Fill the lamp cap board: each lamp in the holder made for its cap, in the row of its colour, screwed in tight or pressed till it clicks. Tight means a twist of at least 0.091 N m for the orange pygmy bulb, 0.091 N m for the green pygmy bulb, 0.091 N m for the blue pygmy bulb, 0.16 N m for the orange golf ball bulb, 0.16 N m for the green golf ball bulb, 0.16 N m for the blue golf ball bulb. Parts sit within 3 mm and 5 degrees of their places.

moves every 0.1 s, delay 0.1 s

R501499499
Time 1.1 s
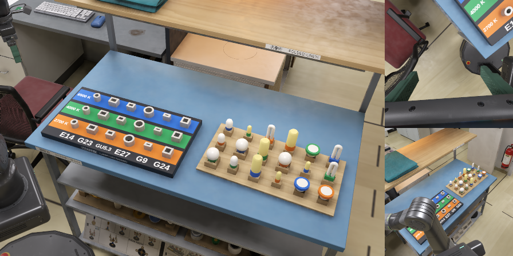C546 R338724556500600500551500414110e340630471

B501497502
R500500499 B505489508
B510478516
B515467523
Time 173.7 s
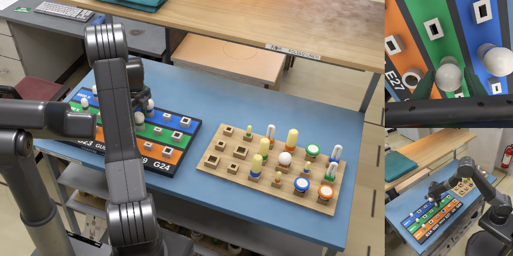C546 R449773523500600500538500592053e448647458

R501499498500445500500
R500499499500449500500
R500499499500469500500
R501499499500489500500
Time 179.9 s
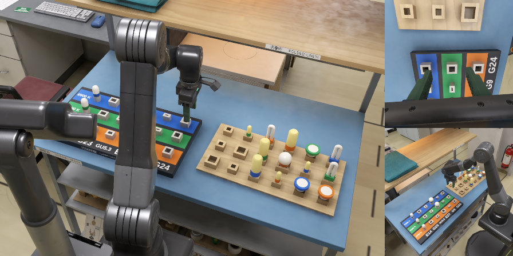C546 R501749506499600500477500403059e472632439

R560500478500472499500
R560499478500473499500
R560500478499473499500
R560502478499472499500
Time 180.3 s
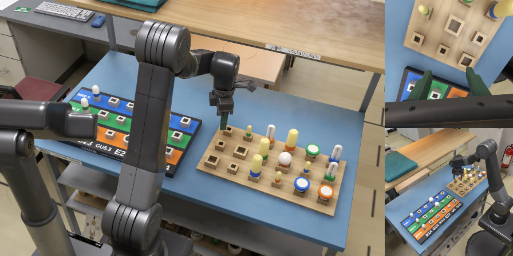C546 R527749497500600501518501402059e484633438

R560504479500472500500
R559505479500472500500
R559507478500472499500
R558509478500472499500
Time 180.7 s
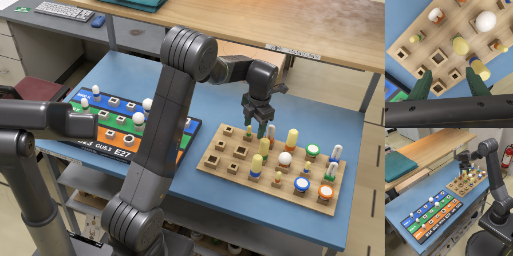C546 R557752488499600500561501421059e501639438

R553510481500472499500
R544509485500472499500
R531507488500475499500
R519504492500481499500
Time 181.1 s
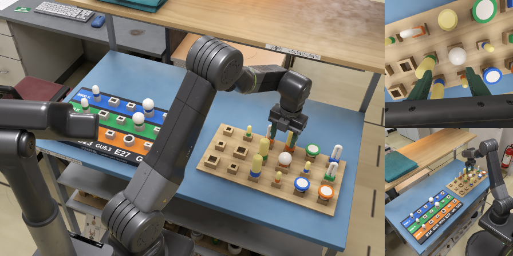C546 R577756481499600500588501452059e514645438

R509502496500488499500
hold
hold
hold
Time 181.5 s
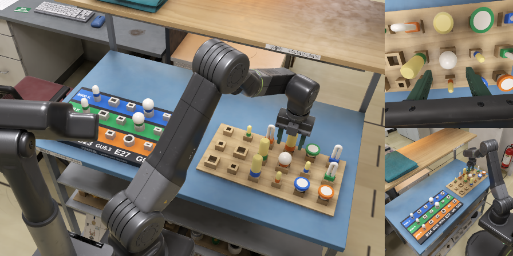C546 R580757480500600500592500461059e515646438

hold
hold
R498499500
R497499501
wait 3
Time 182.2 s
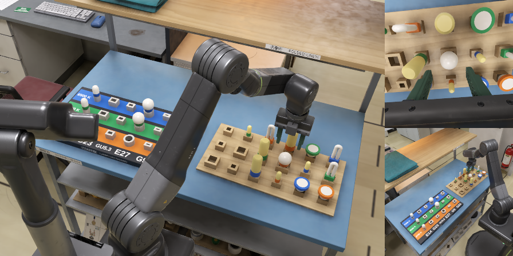C546 R580757481500600500592500461059e515646438

R499510499
R499523499
R499534499
R499538499
R499533499
